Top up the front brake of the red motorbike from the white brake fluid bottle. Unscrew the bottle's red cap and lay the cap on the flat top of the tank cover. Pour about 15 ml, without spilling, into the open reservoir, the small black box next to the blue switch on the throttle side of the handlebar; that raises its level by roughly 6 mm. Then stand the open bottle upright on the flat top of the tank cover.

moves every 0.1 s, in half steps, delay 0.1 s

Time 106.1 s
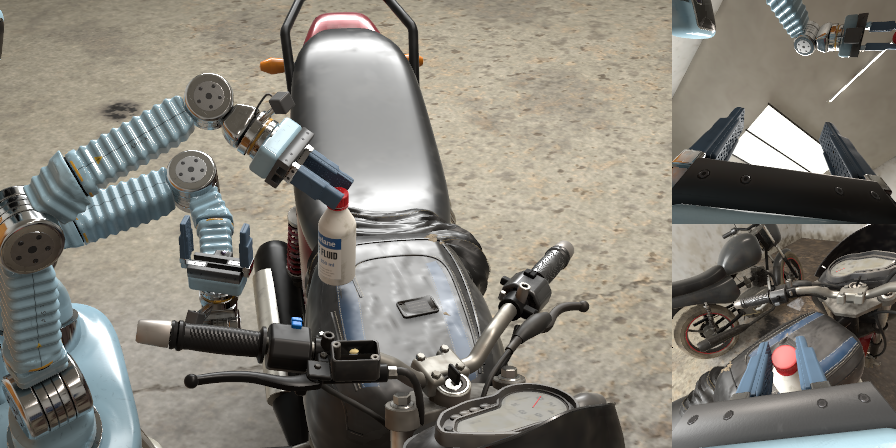C536 R501727584584545469466500406031e387735571 L450779636500400500598500479094e432804707

R410506593500468500500
R410506595500468500500
R411506596500468500500
R411506596500468500500
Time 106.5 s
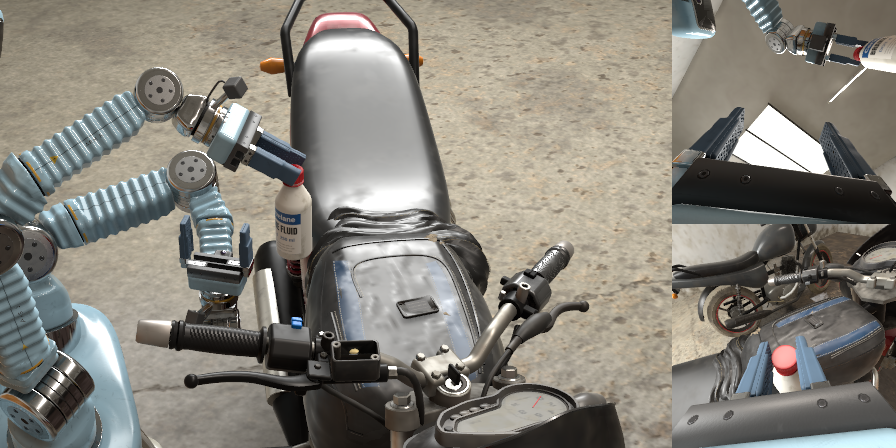C536 R484729602588545488486500401031e373736568 L450779636500400500598500479094e432804707

R413508592500470500500e461510489
R415508588499472502500e467508491
R421512585500474500500e472508494
R427516576500478500500e477506493
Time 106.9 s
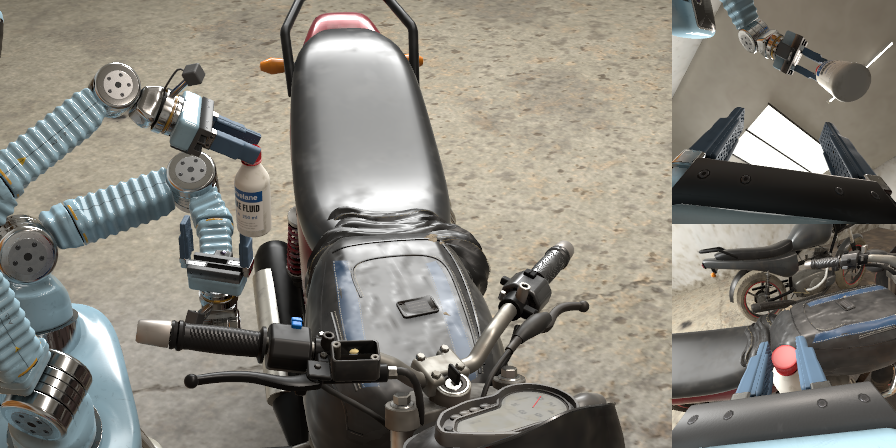C536 R468731620589545506506500400031e364738565 L450779636500400500598500479094e432804707

R437516563500482500500e482506496
R449514553502486501500e487504500
R461512541502490501500
R475506526500494500500
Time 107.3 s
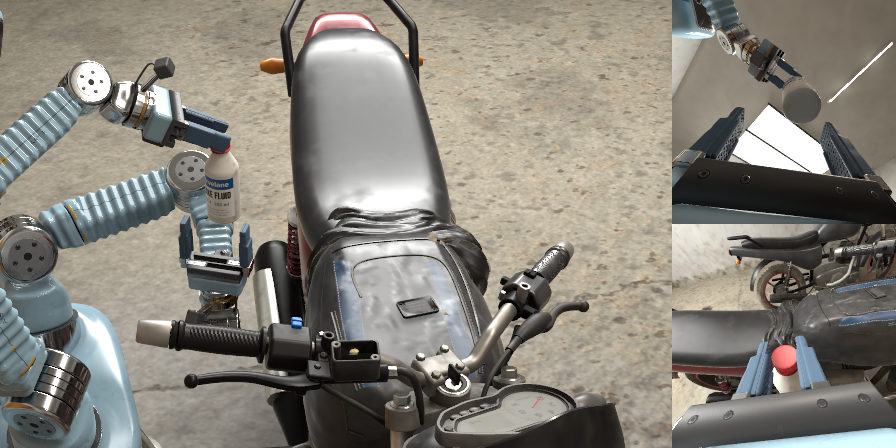C536 R456734633587545517519500402031e360739565 L450779636500400500598500479094e432804707

R485502513
hold
hold
hold
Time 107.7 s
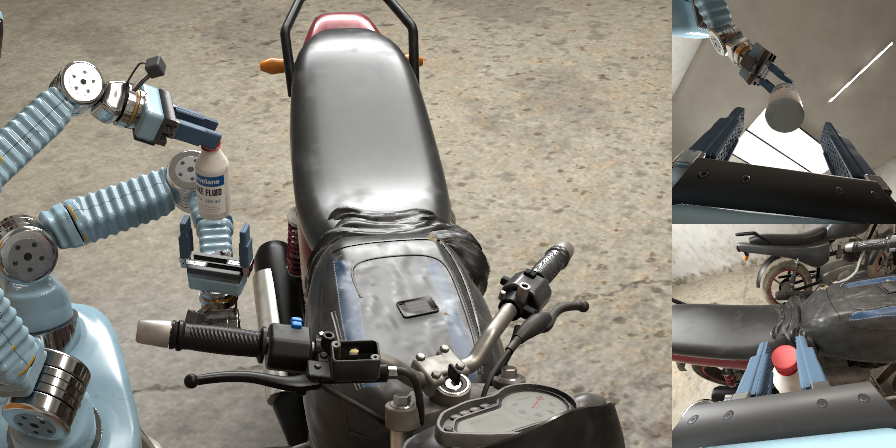C536 R452736637587546519522500402031e359740565 L450779636500400500598500479094e432804707

L498488499498494499493
L498476499498490499500e498504510
L498458499500484500493e494508517
L498446499500484500500e492508523
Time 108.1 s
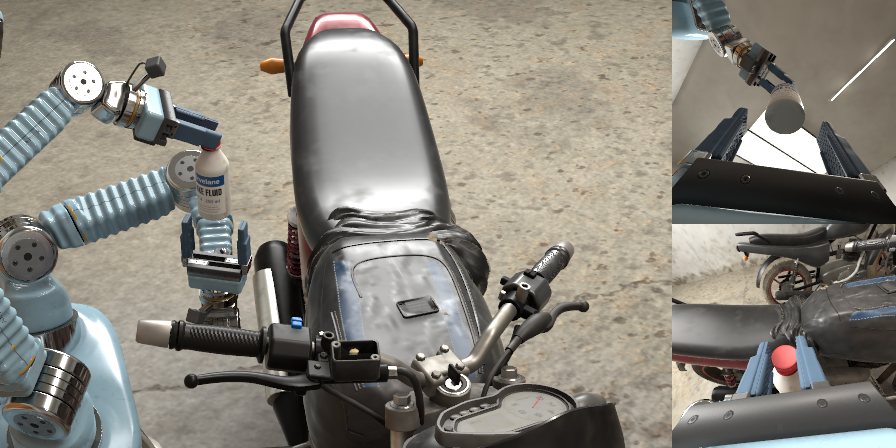C536 R452736637587546519522500402031e359740565 L450777636500400501598500482087e432804707

L497438501501486498493e492504518
L497440501e492504518
L499452502500496500493e495510515
L498466499e498512510
